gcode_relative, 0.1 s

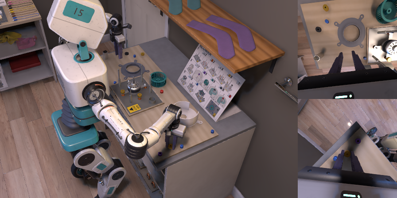R 345 -410 845, 0 0 -100, -61 79 0, 26. L 380 330 946, 0 0 -100, 6 -100 0, 37. Base. Camera -227 -1247 2142, 34 64 -69, 89 -46 0

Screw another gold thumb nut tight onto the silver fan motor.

T1 G91 G1 X2.8 Y13.3 Z8.7 A0.0 B-0.1 C3.4 S0.0
